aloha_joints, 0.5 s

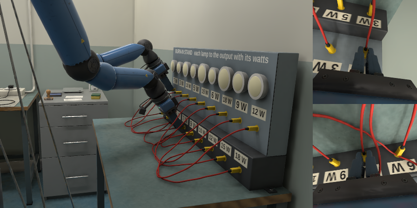R joints -39 21 64 -24 -59 46, 575 81 47, 56 0 -83, 0 100 0, 11. L joints 15 12 96 9 -75 -15, 615 327 160, 57 -1 -82, 1 100 0, 11. Torso joints 781. Base. Camera 186 -963 361, 27 94 -20, 96 -27 3
[0.268, 0.214, 1.678, 0.160, -1.314, -0.268, 0.12, -0.673, 0.362, 1.110, -0.418, -1.025, 0.807, 0.12, 0.781, 0.000, 0.000, 0.000]

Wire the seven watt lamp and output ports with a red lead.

[0.260, 0.250, 1.624, 0.158, -1.283, -0.264, 0.00, -0.654, 0.403, 1.043, -0.424, -0.989, 0.807, 0.00, 0.781, 0.000, 0.000, 0.000]
